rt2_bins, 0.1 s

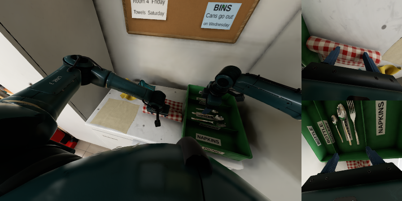R 518 -141 157, 21 -1 -98, -98 -2 -21, 83. L 450 87 63, 33 0 -95, -3 100 -1, 70. Base. Camera 103 24 582, 62 20 -75, 31 -95 0

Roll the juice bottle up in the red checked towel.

0 128 128 128 128 128 128 62 129 128 128 128 128 128 92 128 128 128
